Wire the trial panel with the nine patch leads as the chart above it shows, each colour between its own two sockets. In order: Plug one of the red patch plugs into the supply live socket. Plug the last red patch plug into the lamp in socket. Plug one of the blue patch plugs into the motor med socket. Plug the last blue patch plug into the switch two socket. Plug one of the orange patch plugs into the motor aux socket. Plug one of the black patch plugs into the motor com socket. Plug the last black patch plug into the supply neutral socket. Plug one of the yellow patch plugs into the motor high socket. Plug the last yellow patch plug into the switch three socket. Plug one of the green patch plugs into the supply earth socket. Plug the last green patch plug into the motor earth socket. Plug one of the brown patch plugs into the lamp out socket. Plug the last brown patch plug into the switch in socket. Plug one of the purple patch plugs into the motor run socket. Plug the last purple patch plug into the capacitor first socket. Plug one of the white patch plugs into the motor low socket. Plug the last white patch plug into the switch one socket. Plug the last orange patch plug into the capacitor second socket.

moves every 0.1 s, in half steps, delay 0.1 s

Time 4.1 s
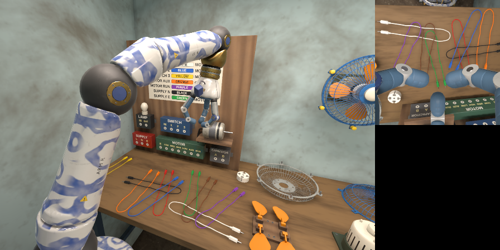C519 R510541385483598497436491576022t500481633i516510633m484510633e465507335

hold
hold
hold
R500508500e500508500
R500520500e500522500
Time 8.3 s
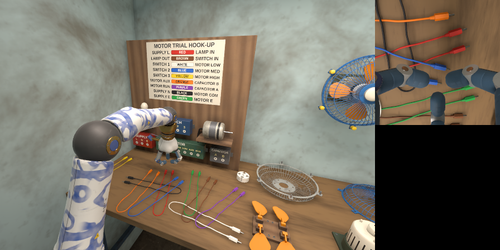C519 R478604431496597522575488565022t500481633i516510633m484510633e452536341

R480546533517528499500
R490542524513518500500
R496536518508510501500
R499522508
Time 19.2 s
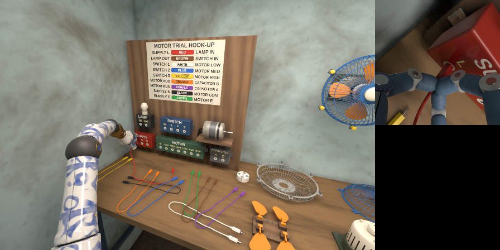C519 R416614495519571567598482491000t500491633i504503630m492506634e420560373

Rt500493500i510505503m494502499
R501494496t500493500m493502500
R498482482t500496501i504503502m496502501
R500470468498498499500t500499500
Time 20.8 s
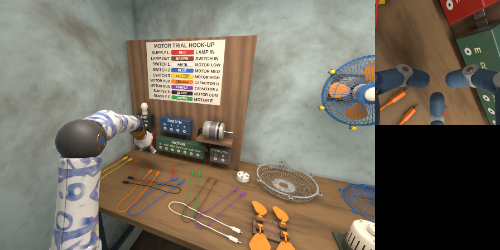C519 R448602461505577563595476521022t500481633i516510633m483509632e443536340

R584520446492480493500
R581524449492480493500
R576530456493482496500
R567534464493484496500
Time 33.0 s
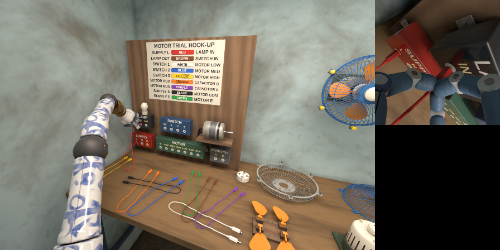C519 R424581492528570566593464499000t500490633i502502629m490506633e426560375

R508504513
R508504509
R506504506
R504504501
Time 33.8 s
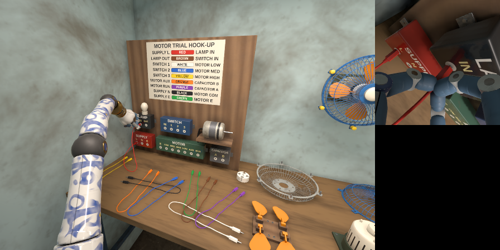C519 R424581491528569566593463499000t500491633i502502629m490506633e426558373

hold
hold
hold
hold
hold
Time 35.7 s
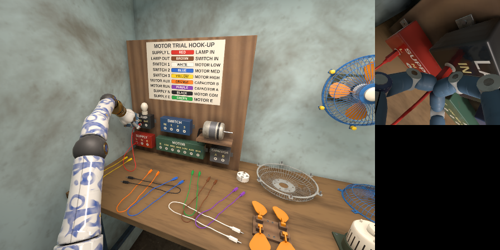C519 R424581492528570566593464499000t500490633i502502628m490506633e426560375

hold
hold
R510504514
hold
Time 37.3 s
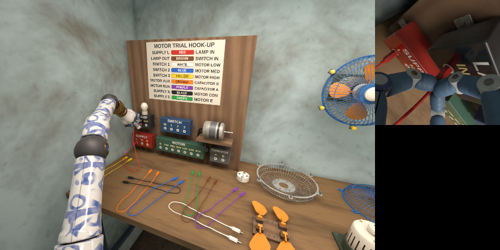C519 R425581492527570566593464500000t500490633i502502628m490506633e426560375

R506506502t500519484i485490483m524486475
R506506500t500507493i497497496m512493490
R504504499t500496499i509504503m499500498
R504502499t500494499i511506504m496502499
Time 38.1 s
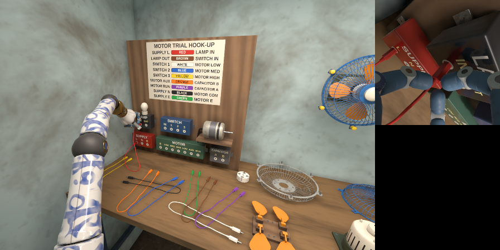C519 R426581490528569566593463499014t500485632i512507632m487508632e426556371

R522488436t500498500i502501500m497501500
R537502428495506502500t500497500i503501500m497502501
R547512423494506504500
R556522422492508504500
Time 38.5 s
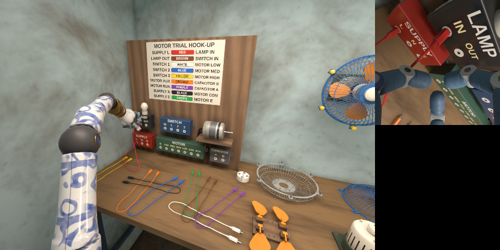C519 R430578477529570565593464497018t500483633i515509633m485508632e429545358

R561526421492508504500m499500500
R563532422492508504500
R564534423492508504500
R563536426491508501500
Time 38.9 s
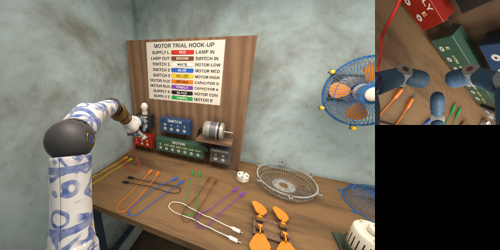C519 R441583463530573561594466494022t500481633i517509633m484509633e435536341

R564538429493508502500
R566540432492508504500
R566540432492508504500
R566542432492508504500
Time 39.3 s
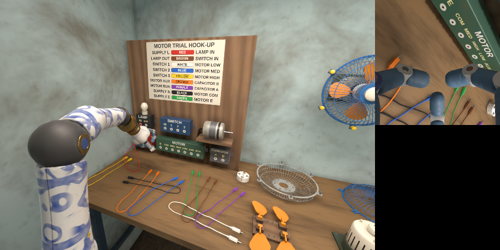C519 R457592445532577556594468490022t500481633i517509633m484509633e440533329

R566544432492508504500
R566546436492508504500
R563548439494508504500
R559548446494506504500
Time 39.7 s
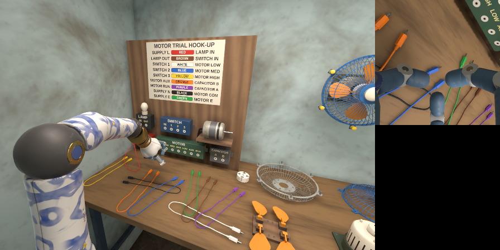C519 R471602430533580550594470486022t500481633i517509633m484509633e443531320

R554548453495506502500
R546546465495506502500
R538544475
R529542489497502501500
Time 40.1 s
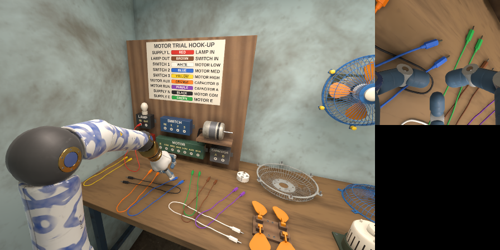C519 R483612420533582546594472483022t500481633i517509633m484509633e445531317

R520536498
R510522501
hold
hold
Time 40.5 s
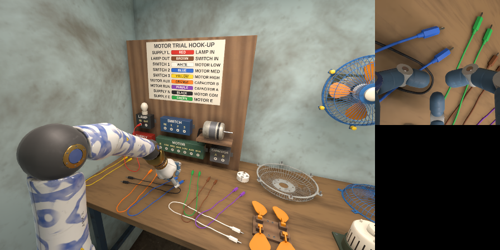C519 R488620419533583545594472482022t500481633i517509633m484509633e445532320

R500500500
hold
R504508508500504500500
R509518518500508500500
R512526525498512499500
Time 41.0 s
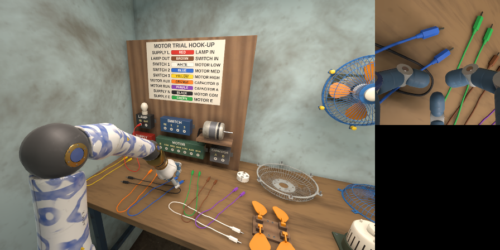C519 R488621420534583544594472480022t500481633i517509633m484509633e445532321

R514528526498512499500
R513530523500508500500
R513530519502506501500
R509528511
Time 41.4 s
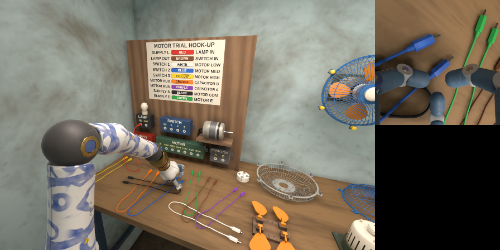C519 R491627425537584541592472474022t500481633i517509633m484509633e444533332

R506524508
R503516503500500500500
R501510503
hold
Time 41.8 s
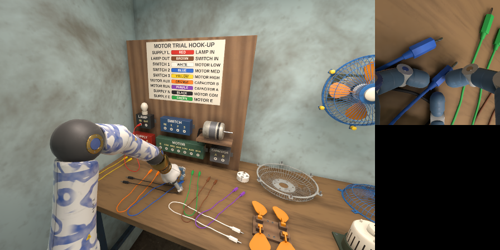C519 R492631426537583541592472473021t500481633i517509633m484509632e444534336

R501508503t500503500i497499500m502499501
Rt500505500i495498500m503498501
R502508501t500505500
Rt500504500i495497500m503497500
Rt500504500i495497500m503496500
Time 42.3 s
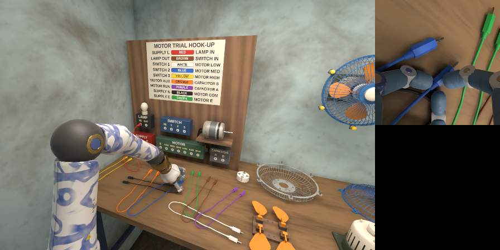C519 R492631426537584540592472473014t500486632i513508633m487509633e444535337

Rt500504500m503496500
Rt500499500i500500499m503496500
Rm503496500
Rm503496500
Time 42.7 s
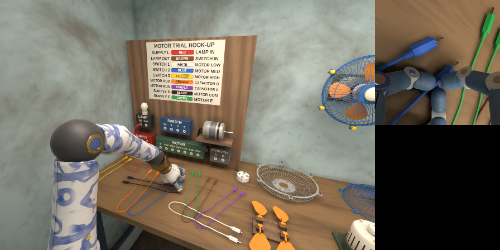C519 R492631426537583541592472473009t500488633i511507633m490508633e444535337

Rm503496500
Rt500501500i499500500m500498499
Rt500503499i496498498m502497497
R499504502i495497497m503497496
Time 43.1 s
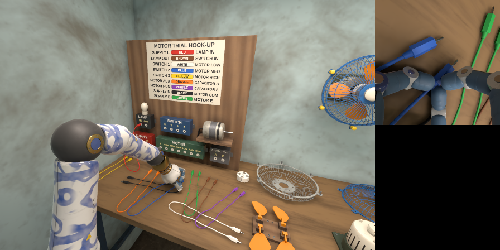C519 R492632426537583541592472473007t500487632i511507632m493506633e444535337

R499502502t500503498m503496497
R499498502
R499492502t500503498
R500488500t500504498m504495497
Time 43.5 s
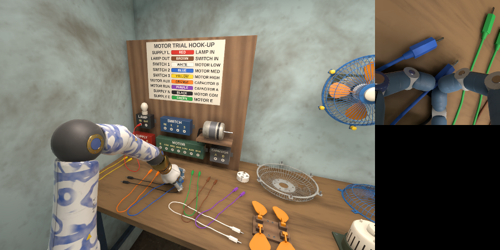C519 R492632426537584541592472473005t500488632i508505630m493507632e444535337

R500480500t500502499i500500501m502496498
R500472500i501501502m501497499
R500464500i501501501
R500462500
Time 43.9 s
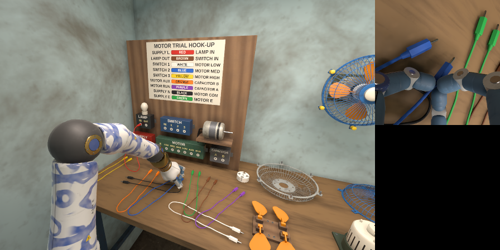C519 R492628426537583541592472473004t500489632i508504630m493506632e445534334

R500474500m503498498
Ri499500500
hold
Rt500503499i499499500m503497498
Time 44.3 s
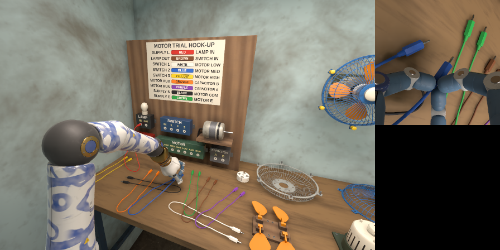C519 R492622426537583541592472473004t500489632i508505630m493506632e445533332

R500496500t500503498i498499499m504497497
R499480502t500504498i498498498m505496496
R497460503i499499499
R491448508501498498500t500503499m503496497
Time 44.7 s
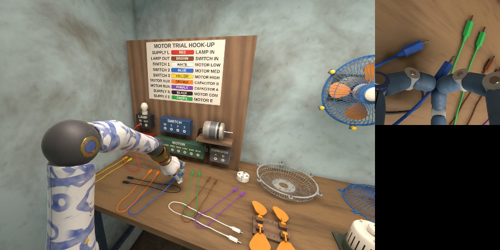C519 R492621426537583541592472473003t500489632i507504630m493506632e445533331

R482442515503494497500i499500500m504496497
R469440528506492496500
R459444541506490496500t500503498
R448462554506486494500i499500500
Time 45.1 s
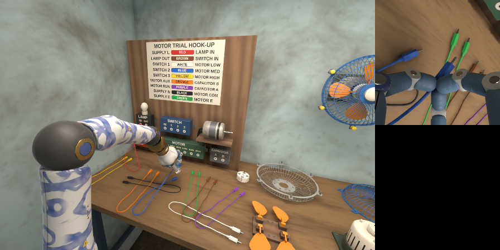C519 R489610429537582543592471475002t500490632i507503630m493506633e444532327

R439482566509484492500
R444504572511484493500t500504498i498499499m505495496
R453520575510486495500t500504497i497499498m506495495
R469532572508488494500t500505497i496498498m507494495
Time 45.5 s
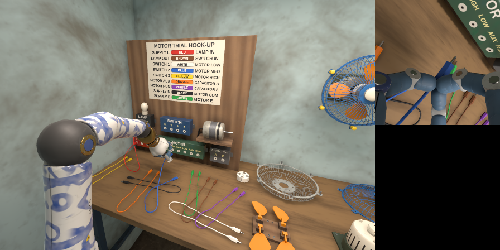C519 R476604444536577552593468484002t500490632i507503630m493506633e442533333

R483534568508490496500t500506496i495498497m508494493
R496532560m508493493
R506526551503498499500i495498497m509493493
R510522544503498499500
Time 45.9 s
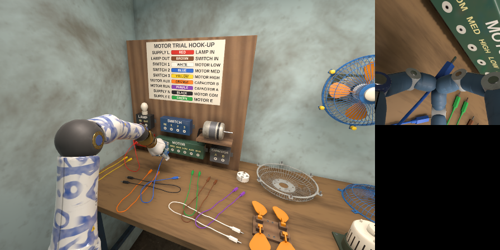C519 R472610458534574558593466488001t500490632i506503630m493506633e440537345

R511516535t500505497i496498498m507494494
R508508520i497499499m507494495
Rm506495495
hold
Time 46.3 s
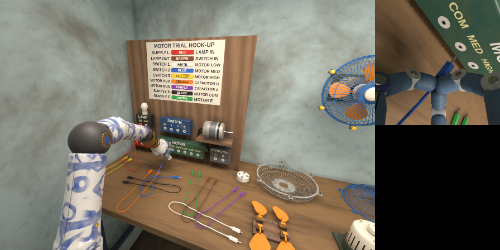C519 R473614465534574559593466489001t500490633i506503630m493506633e441541352

hold
R501498504497500501500
R501496509495500502500
R502496511492498504500
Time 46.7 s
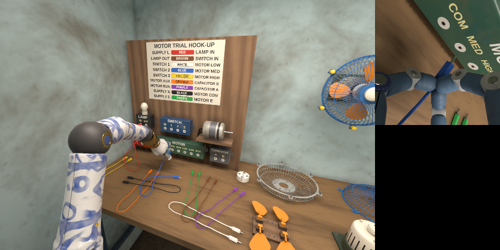C519 R473614466534574558593466489001t500490633i506503630m493506633e441541353

R501496509492498504500
R503498510
R503498510499500502500
R506500508
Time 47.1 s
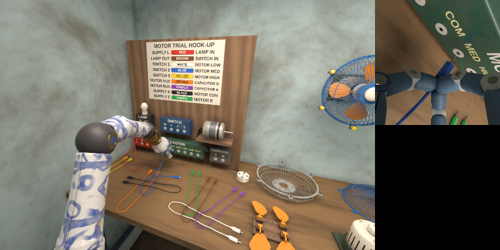C519 R474613468532577555594468491001t500490633i506503630m493506633e443543356

R506500508
R503500510
R503498510
R502498507
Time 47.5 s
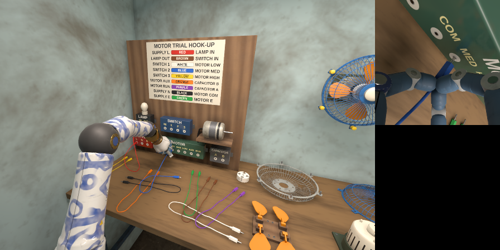C519 R475614470531577555594468491001t500490633i506503630m493506633e443544357

R502500507i496499498m508494494
Rt500506496i496498497m509494493
Rt500507496i495498497m510493493
hold
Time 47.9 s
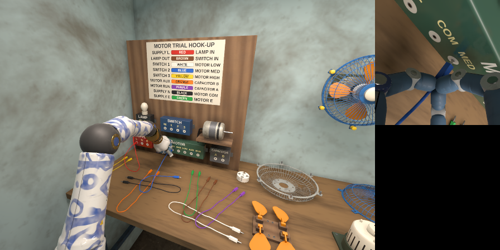C519 R475613471531577555594468491001t500490633i506503630m492506633e444544358

hold
R506504502503500499500t500512491i489494490m516489485
R506506502505500498500t500519484i481489480m524485474
R504504506506500496500t500522481i477488475m527483468
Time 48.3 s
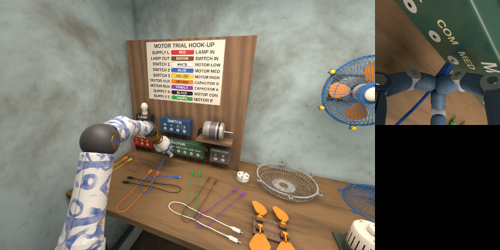C519 R475614471531577556594468491001t500490633i506503630m493506634e444544358

R506502508506500496500
R506500508508500496500m527482467
R505498510508500496500i478487476
R506498513
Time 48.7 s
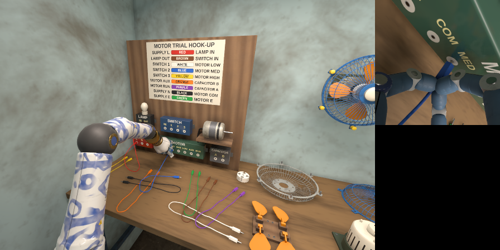C519 R475614471533574558594466490000t500491632i505503629m493506634e442544357

R507500515
R509500516
R509500518
R508500513
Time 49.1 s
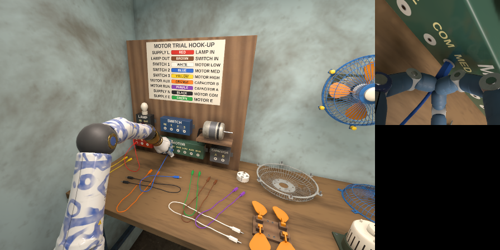C519 R476614472534572560593465489000t500491632i504503629m493506634e442544358

R509500516
hold
R509502516
hold
